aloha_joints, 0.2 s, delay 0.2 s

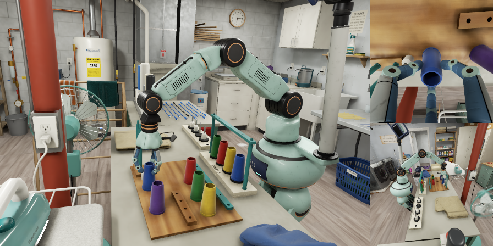R joints -9 43 75 -2 54 -51, 580 100 92, 0 0 -100, 48 88 0, 38, tips 0 -26 147, 24 14 147, -23 13 147. Torso joints 270. Base. Camera 683 919 525, -26 -92 -29, -97 25 5
[-0.166, 0.757, 1.309, -0.028, 0.939, -0.890, 0.26, 0.000, -0.026, 0.147, 0.024, 0.014, 0.147, -0.023, 0.013, 0.147, 0.270, 0.000, 0.000, 0.000]

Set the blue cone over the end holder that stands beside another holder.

[-0.162, 0.720, 1.335, -0.027, 0.949, -0.894, 0.14, 0.000, -0.018, 0.143, 0.013, 0.007, 0.142, -0.011, 0.007, 0.142, 0.270, 0.000, 0.000, 0.000]
